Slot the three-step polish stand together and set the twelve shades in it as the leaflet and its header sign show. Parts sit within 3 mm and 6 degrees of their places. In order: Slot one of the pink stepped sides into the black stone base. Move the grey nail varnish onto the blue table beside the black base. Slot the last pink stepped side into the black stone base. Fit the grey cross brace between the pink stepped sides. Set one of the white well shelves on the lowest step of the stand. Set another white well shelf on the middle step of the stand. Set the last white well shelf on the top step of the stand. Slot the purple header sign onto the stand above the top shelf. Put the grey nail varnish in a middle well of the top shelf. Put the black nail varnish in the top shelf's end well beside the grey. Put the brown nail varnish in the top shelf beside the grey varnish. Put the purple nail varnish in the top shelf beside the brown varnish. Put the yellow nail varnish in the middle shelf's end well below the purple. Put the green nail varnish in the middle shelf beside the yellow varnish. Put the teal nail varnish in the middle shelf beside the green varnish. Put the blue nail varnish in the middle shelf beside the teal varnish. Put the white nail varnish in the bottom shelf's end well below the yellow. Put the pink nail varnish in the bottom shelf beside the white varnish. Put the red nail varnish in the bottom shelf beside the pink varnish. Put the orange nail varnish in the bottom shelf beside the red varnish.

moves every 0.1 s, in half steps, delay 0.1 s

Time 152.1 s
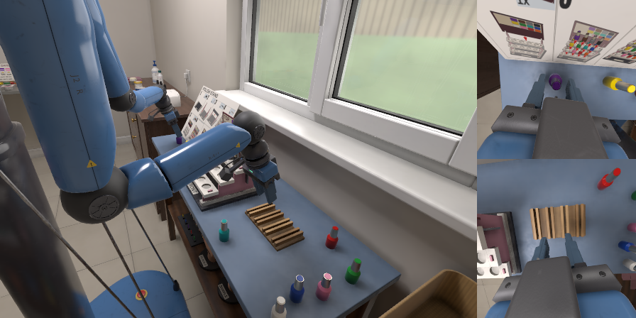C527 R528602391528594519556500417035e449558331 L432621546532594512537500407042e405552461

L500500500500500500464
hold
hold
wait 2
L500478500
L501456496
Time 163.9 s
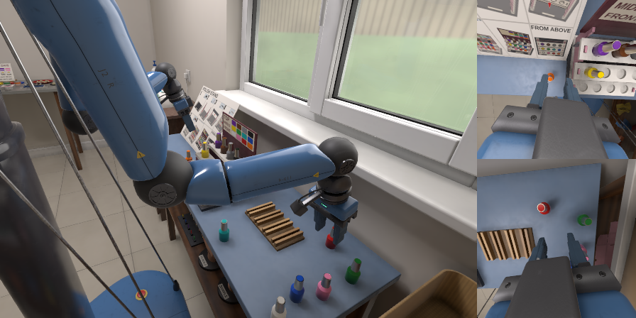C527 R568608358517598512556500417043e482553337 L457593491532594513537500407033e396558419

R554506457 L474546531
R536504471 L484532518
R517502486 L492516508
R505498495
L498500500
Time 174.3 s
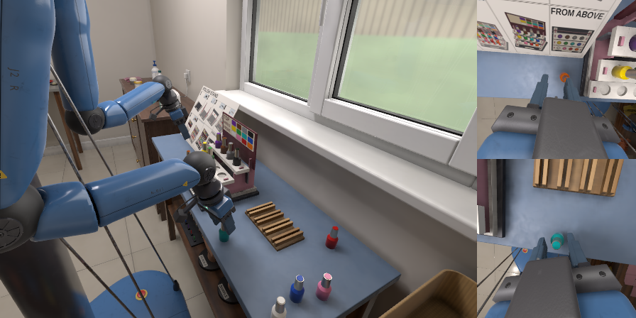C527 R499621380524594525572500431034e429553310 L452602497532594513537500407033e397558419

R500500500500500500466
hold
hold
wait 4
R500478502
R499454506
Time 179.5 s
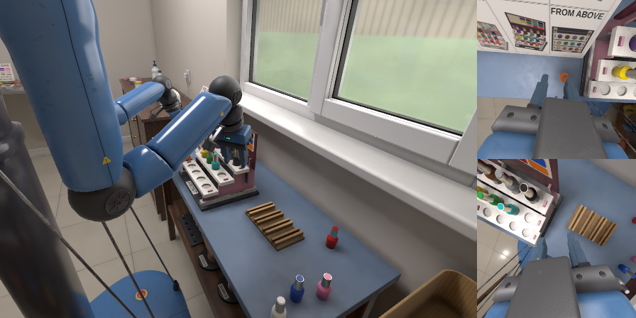C527 R508586404514594531591500459043e448558329 L452602497532594513537500407033e397558419

R548528407498506499500
R546530407498506499500
R547530409500506500500
R547530409
R547532409498504499500
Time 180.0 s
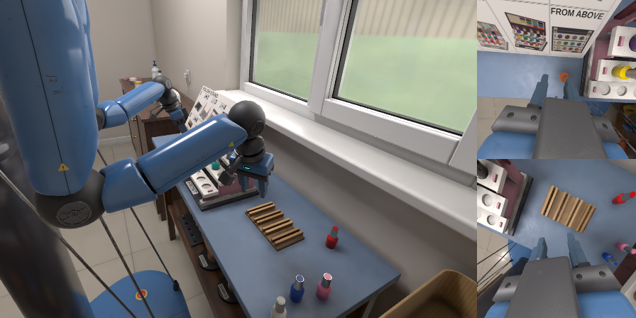C527 R521594379515594531589501454043e442558328 L452602497532594513537500407033e397558419

R547534409498506499500
R547534409498506499500
R547534409500506500500
R547534411500506500500
R544534414498506499500
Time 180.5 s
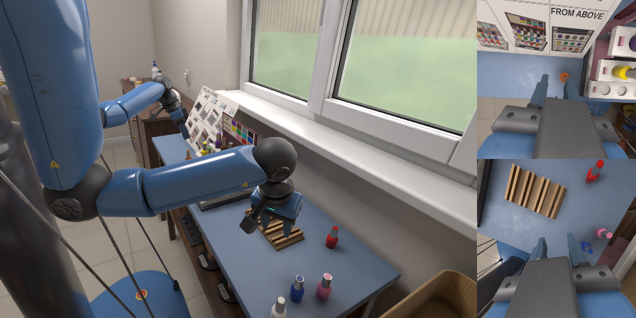C527 R534603354517594531587501450043e445558332 L452602497532594513537500407033e397558419

R541532421498506499500
R533524439
R523516460
R512508479
hold
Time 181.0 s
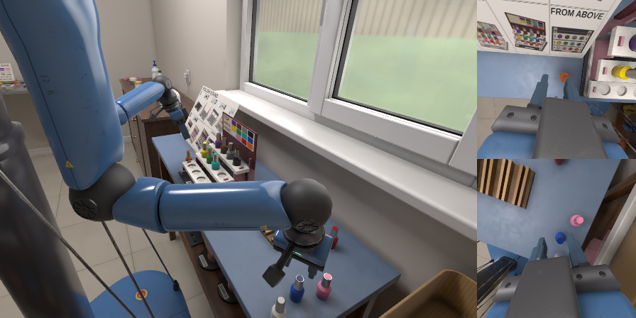C527 R542610337518594530585500447043e453558332 L452602497532594513537500407033e397558419

hold
hold
hold
R500514502
R500526502500502500500
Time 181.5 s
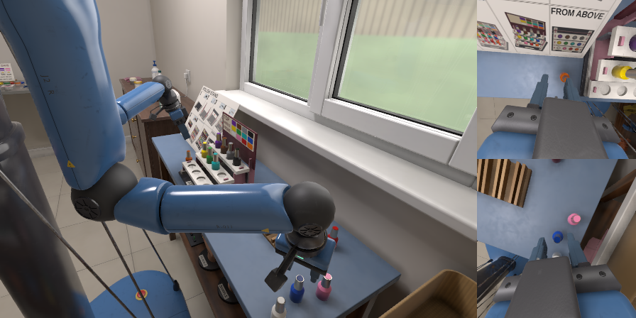C527 R542610337518594529585500447043e453558332 L452602497532594513537500407033e397558419

R498536500
R498542500
R500536500
R500524500500500500460
R500514500500500500460
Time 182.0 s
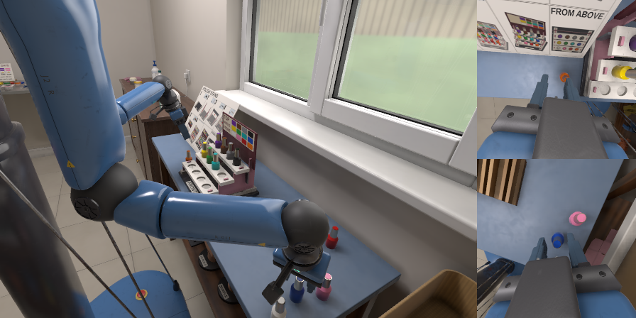C527 R542620337518594529585500447043e453558332 L452602497532594513537500407033e397558419

R500506500500500500460
R500500500500500500466
hold
hold
hold
hold
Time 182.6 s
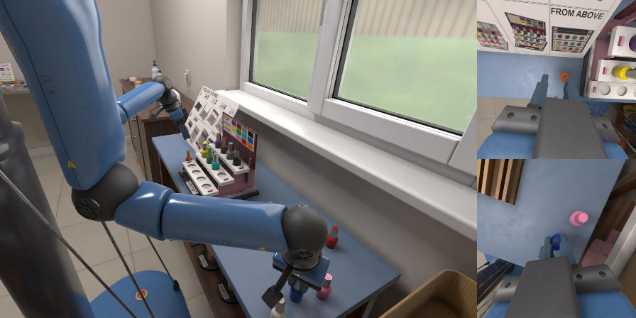C527 R542621337518594529585500447018e453558332 L452602497532594513537500407033e397558419

hold
R500480500
R497456503
R479438517
R463428535
R448432551
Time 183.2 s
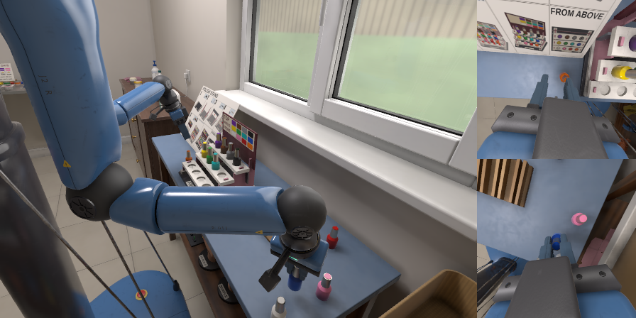C527 R538609341518594529584500446018e448558333 L452602497532594513537501407033e397558419

R438444560
R433456567
R432464571
R433470575
R434474579
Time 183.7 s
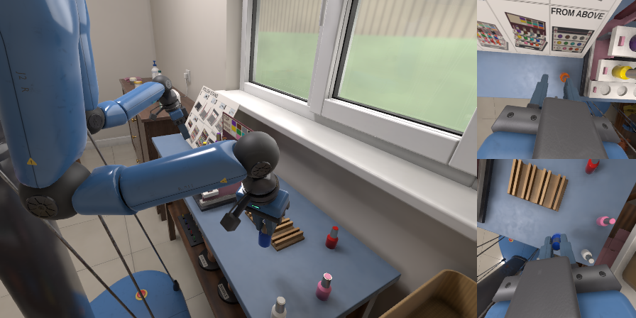C527 R520597360518594528584500446018e432556329 L452602497532594513537500407033e397558419

R437476584
R442480587
R449482590
R454484595
R459488598
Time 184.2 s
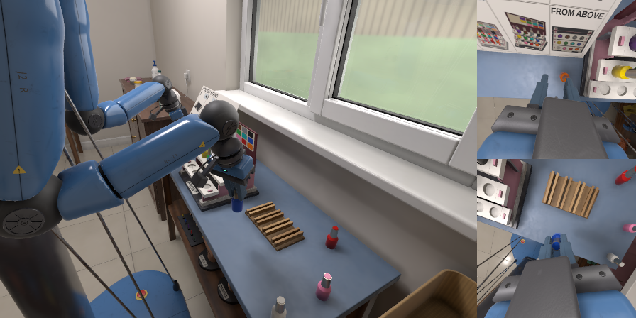C527 R505591384519594528584500446018e434555318 L452602497532594513537501407033e397558419

R464490601
R471492603
R475496604
R477502606
R481506605
